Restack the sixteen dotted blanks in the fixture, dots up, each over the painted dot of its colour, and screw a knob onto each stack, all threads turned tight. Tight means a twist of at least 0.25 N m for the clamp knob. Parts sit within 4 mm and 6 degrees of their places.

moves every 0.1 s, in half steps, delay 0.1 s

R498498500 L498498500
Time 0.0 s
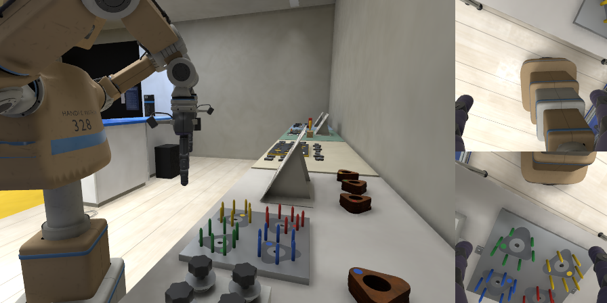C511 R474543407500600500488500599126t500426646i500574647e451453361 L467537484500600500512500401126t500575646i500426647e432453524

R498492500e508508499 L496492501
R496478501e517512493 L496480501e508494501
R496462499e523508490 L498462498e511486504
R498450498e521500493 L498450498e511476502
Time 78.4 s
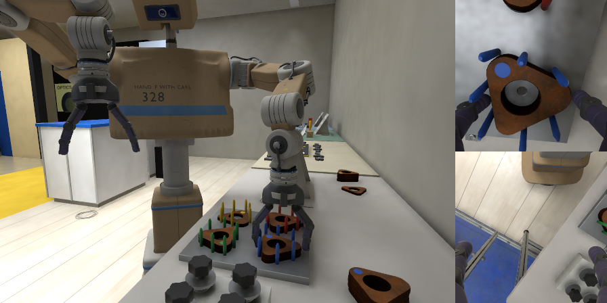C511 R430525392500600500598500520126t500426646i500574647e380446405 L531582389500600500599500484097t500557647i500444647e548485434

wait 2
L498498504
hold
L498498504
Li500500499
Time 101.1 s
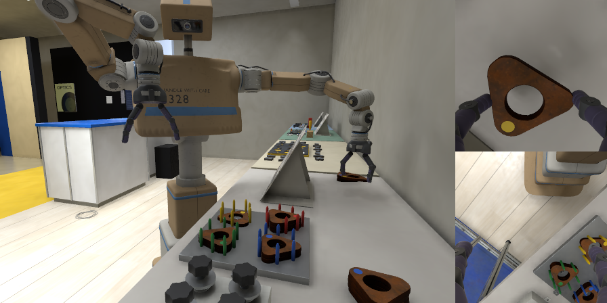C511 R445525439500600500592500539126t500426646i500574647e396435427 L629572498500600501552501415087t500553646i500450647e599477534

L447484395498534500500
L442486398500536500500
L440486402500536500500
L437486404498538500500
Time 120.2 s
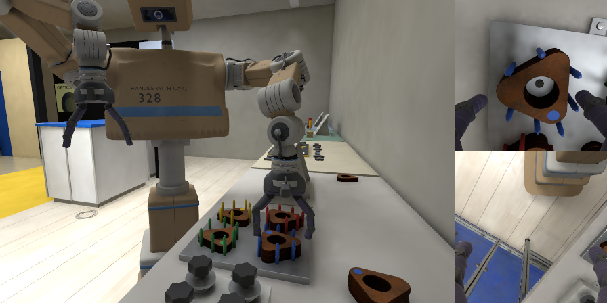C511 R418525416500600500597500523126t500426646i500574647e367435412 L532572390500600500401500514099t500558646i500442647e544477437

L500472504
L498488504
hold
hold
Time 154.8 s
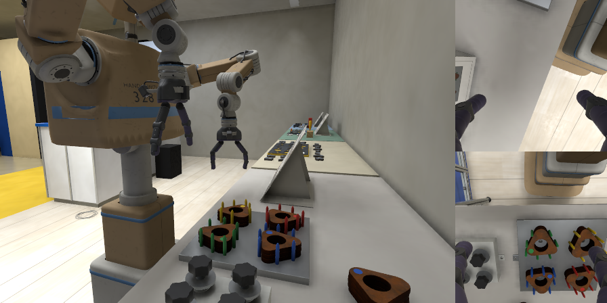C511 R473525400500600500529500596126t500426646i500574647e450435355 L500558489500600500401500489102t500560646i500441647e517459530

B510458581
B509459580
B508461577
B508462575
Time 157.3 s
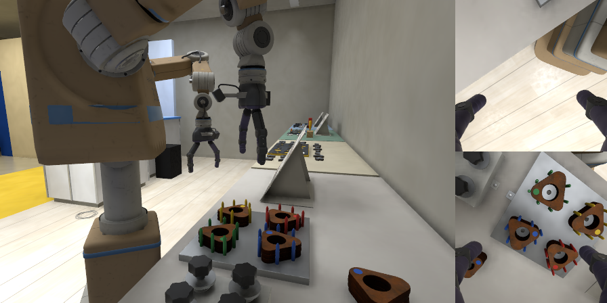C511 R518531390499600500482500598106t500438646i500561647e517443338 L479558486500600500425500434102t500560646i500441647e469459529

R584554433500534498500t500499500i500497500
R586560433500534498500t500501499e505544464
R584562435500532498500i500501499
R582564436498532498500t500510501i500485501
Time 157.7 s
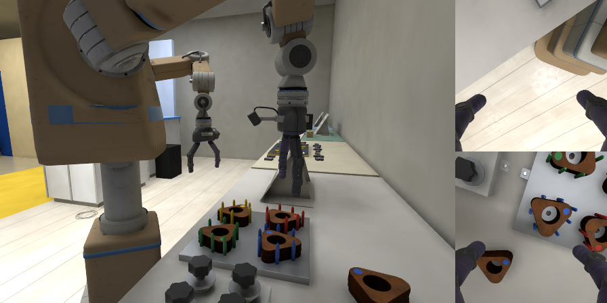C511 R536544375499600500507500600101t500439647i500557648e519452329 L479558485500600500425500434102t500560646i500441647e469459529

R582566436498532496500t500501500i500501500
R578570440500530496500i500504499e512560494
R576574442500530496500t500496499e514566502
R572574444500528496500e514570512
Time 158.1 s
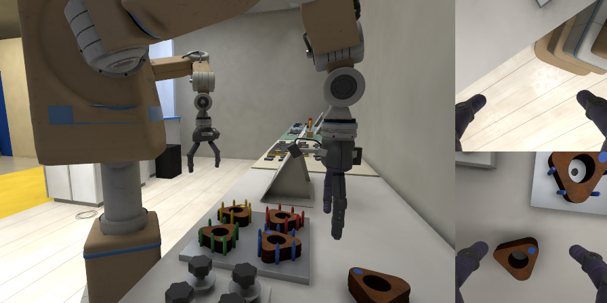C511 R553559362498600500529500596098t500441647i500556648e521465328 L479558485500600500425500434102t500560646i500441647e469459529

R563564454500524496500e513562524
R547550465500520498500
R533532479500514496500
R514516490
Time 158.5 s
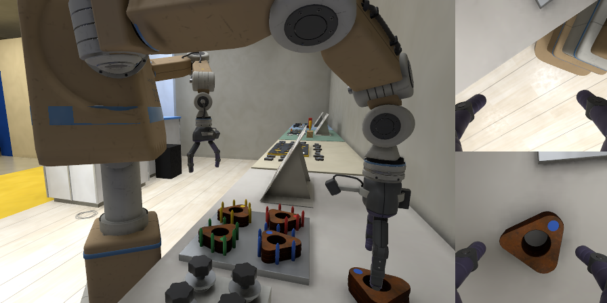C511 R565572352498600500544500590101t500441646i500558647e523475332 L479558485500600500425500434102t500560646i500441647e470459529

hold
R498496502
hold
hold
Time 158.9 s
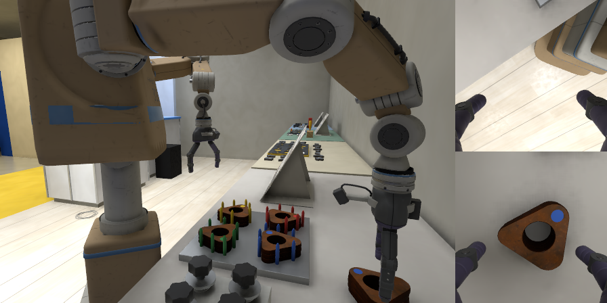C511 R567573352500600500546500589101t500441646i500559647e523475332 L479558485500600500425500434102t500560646i500441647e469459529

hold
hold
R496496506
hold
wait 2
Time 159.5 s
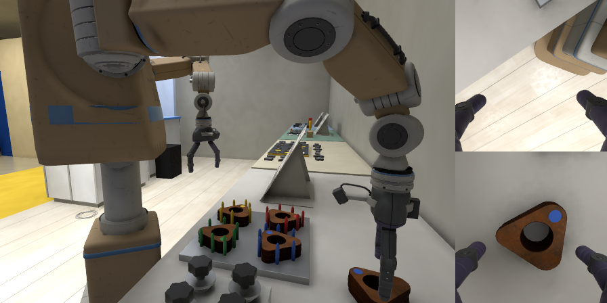C511 R567573352500600500546500589101t500441646i500559647e523475332 L479558485500600500425500434102t500560646i500441647e470459529

R494512500
R494526500
R496532500
R496526502t500508500i500494500
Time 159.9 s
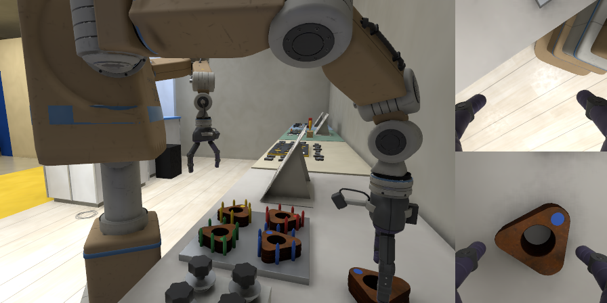C511 R567577352500600500546500589101t500441646i500559647e524478333 L479558485500600500425500434102t500560646i500441647e469459529

R496516502t500514500i500488500
R496506502i500488500
Rt500501500i500499500
Rt500503501i500490501
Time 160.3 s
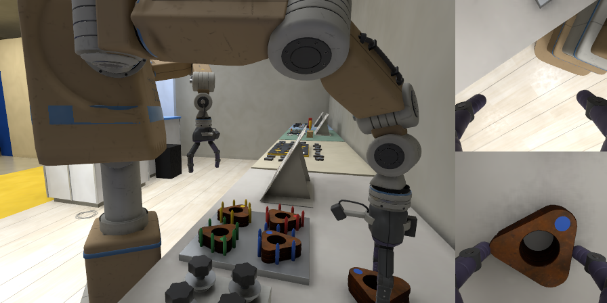C511 R567581352500600500546500589088t500448646i500553646e524480334 L479558485500600500425500434102t500560646i500441647e469459529

Rt500511501i500478500
Rt500517500i500471498
R496494502t500518499i500473498
R490478506500502500500t500521499i500471497
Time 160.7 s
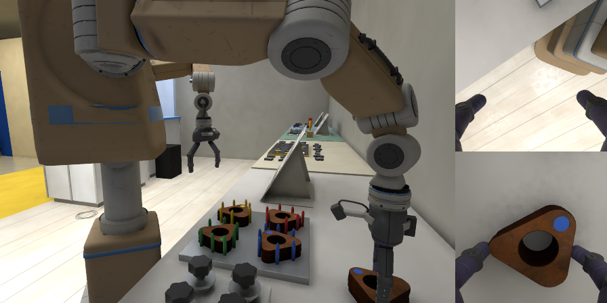C511 R567581352500600500545500589087t500447647i500551647e524480334 L479558485500600500425500434102t500560646i500441647e469459529

R480458515500504500500
R461444537500506500500
R438440558500508500500
R422446574500510500500e498468492
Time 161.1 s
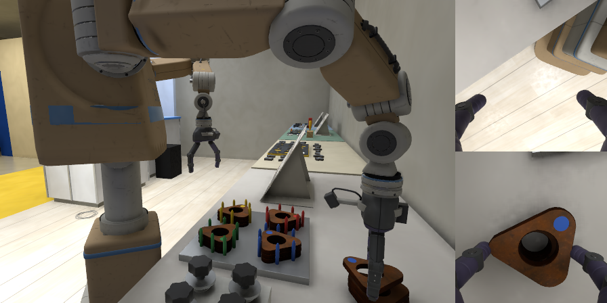C511 R561573357500600500548500587087t500447647i500551647e522474329 L479558485500600500425500434102t500560646i500441647e469459529

R414456579500512502500e504474506
R407474583500512502500
R409492583500512502500
R414504579500512502500
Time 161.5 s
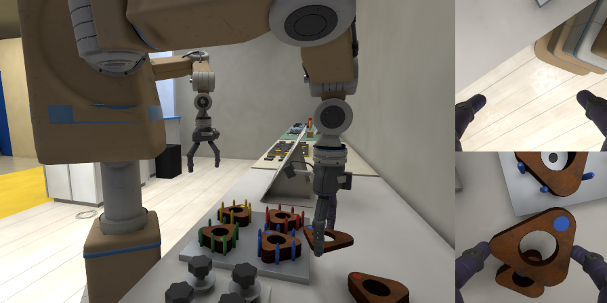C511 R544567374501600499556500583087t500447647i500551647e523472333 L479558485500600500425500434102t500560646i500441647e470459529

R424508570502510502500
R440506552502506502500
R457504537500504500500
R477500519500502500500
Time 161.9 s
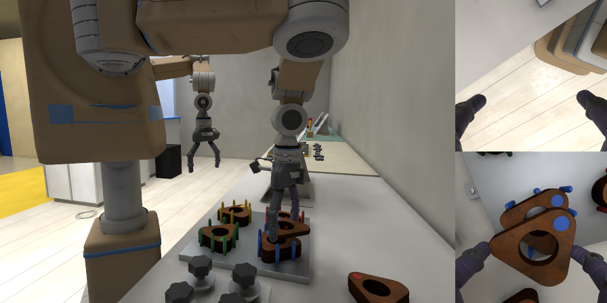C511 R530569387500600500561500579087t500448647i500551647e526475341 L479558485500600500425500434102t500560646i500441647e470459529

hold
hold
hold
hold
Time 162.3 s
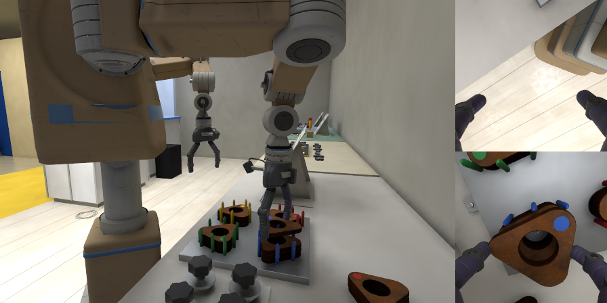C511 R528569388500600500561501579087t500448647i500551647e526475342 L479558485500600500425500434102t500560646i500441647e470459529

hold
R498496498
hold
hold
R498494500
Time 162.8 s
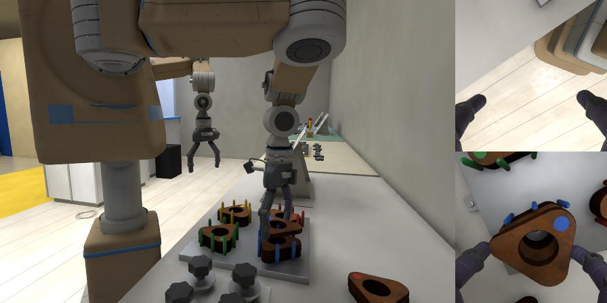C511 R528570388500600500561501579087t500448647i500551647e526475341 L479558485500600500425500434102t500560646i500441647e470459529

hold
R498496500
R498508502e502504508
R498520502e502510510
R498526502e502514510
R498526500t500515500i500478499
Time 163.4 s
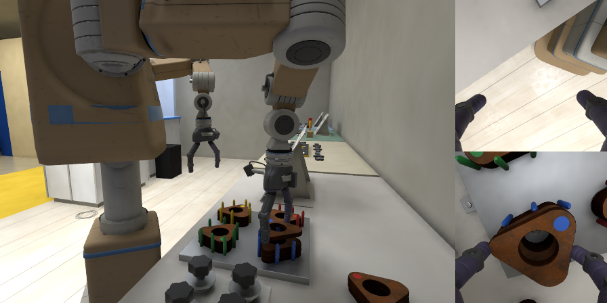C511 R528573388500600499561501579086t500448647i500551647e526477343 L479558485500600500425500434102t500560646i500441647e469459529

R498518500t500505500i500493500
R498504500t500499500i500501500
Rt500497500i500503500
Rt500495500i500505500
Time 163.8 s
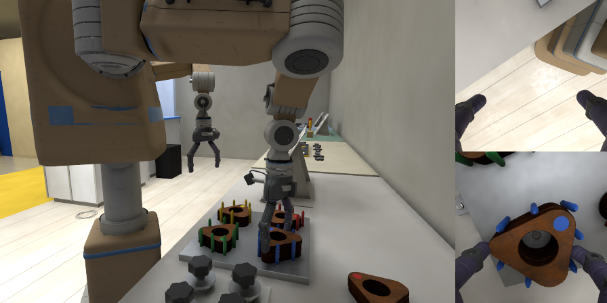C511 R528577388500600500561500579090t500446646i500552647e526479343 L479558485500600500425500434102t500560646i500441647e469459529

Rt500493500i500507500
R498498500t500495500i500505500
Rt500498500
R496494500t500502500i500499500
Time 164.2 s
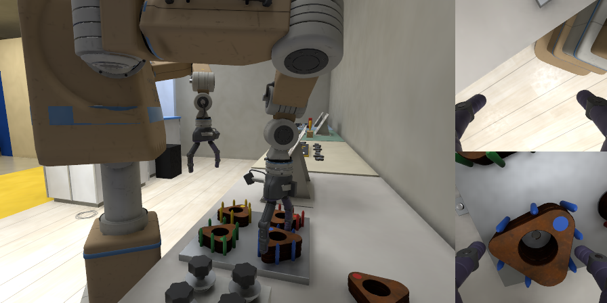C511 R529577388500600500561500579102t500439647i500558647e526479343 L479558485500600500425500434102t500560646i500441647e469459529

R498472498500498500500i500499500
R502452496500492500500
R514454486500474500500
R525470477500456500500
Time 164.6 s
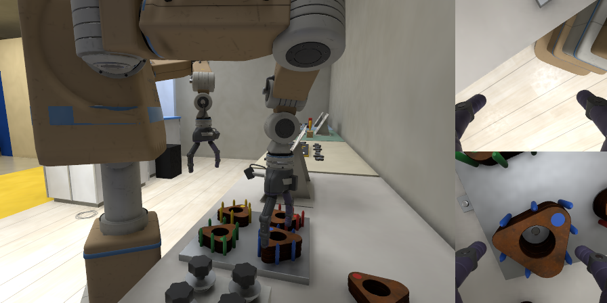C511 R529570388500600500558500582100t500441647i500558647e526474341 L479558485500600500425500434102t500560646i500441647e469459529

R537480467500438500500
R543488463500428500500
R547492459500422500500e494480484
R547494459500420500500e496478492
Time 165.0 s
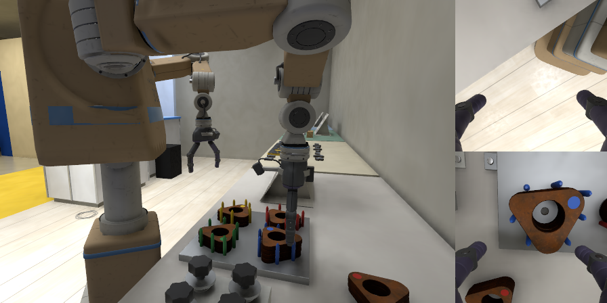C511 R538567381500600500515500599100t500441647i500558647e524471335 L479558485500600500425500434102t500560646i500441647e469459529

R549494459500418498500e496484490
R547496459500418498500
R547502457498418498500
R549504461500420498500
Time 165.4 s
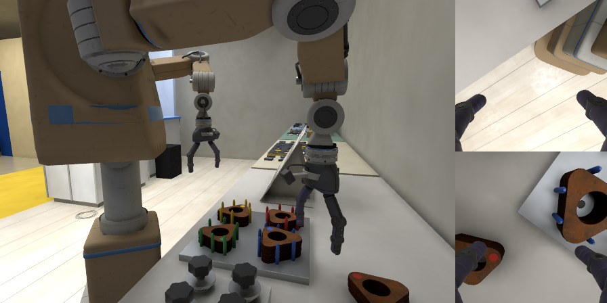C511 R548567372499600500457499590100t500441647i500558647e523468333 L479558485500600500425500434102t500560646i500441647e470459529

R547510461500418498500e502512502
R547514459500418498500e504522502
R545520459498420498500e508528508
R545520461498422498500e507528518
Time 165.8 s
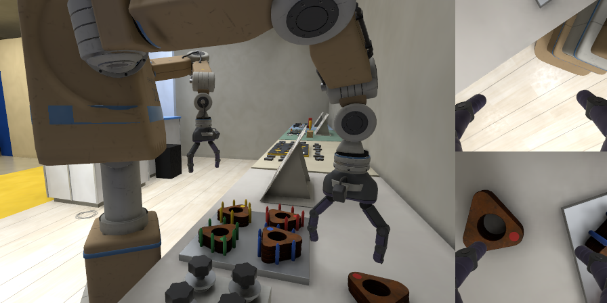C511 R559570363499600500414499552100t500441647i500558647e524471333 L479558485500600500425500434102t500560646i500441647e470458529

R541522463500426498500e505530518
R537516469500434498500e503530520
R527512477500450498500e503526520
R516508484498466498500
